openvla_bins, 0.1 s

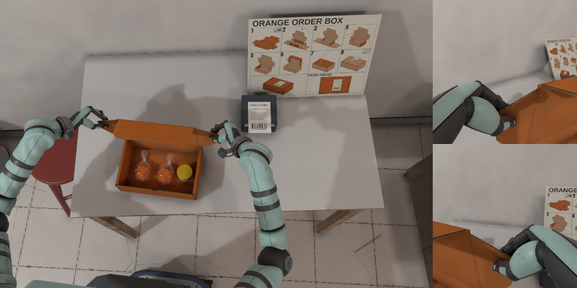R -12 -27 1217, -68 16 71, 13 -94 33, 0, tips 13 32 104, 17 43 104, 4 43 105. L -340 -63 1240, 72 32 62, -13 94 -33, 0, tips 13 -33 104, 18 -43 106, 4 -43 104. Base. Camera 1326, -3 -34 -94

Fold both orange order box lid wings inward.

127 130 127 128 132 138 0 128 128 128 128 128 128 128 128 128 128 130 128 128 125 119 0 128 128 128 128 128 128 128 128 128 128 128 128
